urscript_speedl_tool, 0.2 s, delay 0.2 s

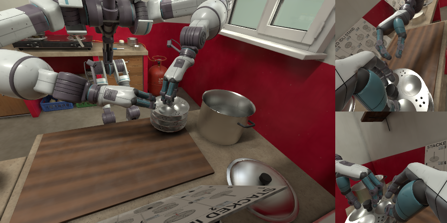R -48 308 485, 67 54 51, 72 -31 -62, 14, tips 21 41 153, 34 75 155, 9 75 155. L 42 323 560, -1 100 -1, 40 1 91, 48, tips 21 -24 153, 34 -92 155, 9 -92 155. Base. Camera 480, 5 58 81, 100 -8 0

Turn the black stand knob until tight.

speedl(in_tool([0.000, 0.000, 0.000, 0.00, 0.00, 0.00]), a=5) # right
rq_move(225) # right
set_thumb([0.000, 0.000, 0.000]) # right
set_index([0.000, 0.000, 0.000]) # right
set_middle([0.000, 0.000, 0.000]) # right
speedl(in_tool([0.000, 0.000, 0.000, 0.02, 0.00, -1.14]), a=5) # left
rq_move(152) # left
set_thumb([0.000, 0.000, 0.000]) # left
set_index([0.000, 0.000, 0.000]) # left
set_middle([0.000, 0.000, 0.000]) # left
set_base([0.000, 0.000, 0.00])
